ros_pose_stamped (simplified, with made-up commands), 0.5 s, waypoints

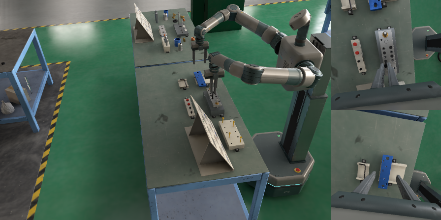R 635 -361 163, 0 0 -100, -100 -6 0, 76. L 607 29 154, 0 0 -100, -100 -4 0, 12. Base. Camera 1010 1671 1360, -3 -78 -63, -100 8 -5
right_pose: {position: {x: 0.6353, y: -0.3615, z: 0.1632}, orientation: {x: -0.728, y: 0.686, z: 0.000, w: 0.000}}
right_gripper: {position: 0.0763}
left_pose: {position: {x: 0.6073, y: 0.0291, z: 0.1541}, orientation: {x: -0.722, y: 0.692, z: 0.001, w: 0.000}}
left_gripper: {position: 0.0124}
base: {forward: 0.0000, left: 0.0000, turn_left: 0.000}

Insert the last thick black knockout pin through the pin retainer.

right_pose: {position: {x: 0.6353, y: -0.3615, z: 0.1632}, orientation: {x: -0.728, y: 0.686, z: -0.001, w: -0.001}}
left_pose: {position: {x: 0.6073, y: 0.0299, z: 0.1027}, orientation: {x: -0.722, y: 0.692, z: 0.000, w: 0.000}}
left_gripper: {position: 0.0004}
base: {forward: 0.0000, left: -0.0001, turn_left: 0.000}
